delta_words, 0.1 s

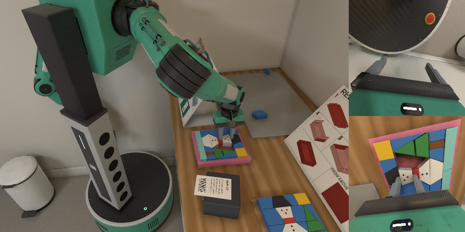R 182 686 691, 0 100 -1, -100 0 -9, 34. L -520 1126 1123, 0 100 -1, -99 0 -11, 110. Base. Camera 1593, -3 63 77, 100 5 0

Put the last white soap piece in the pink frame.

R away 1 tipaway 0 open 15 L right 0 tipaway 0 B500500500
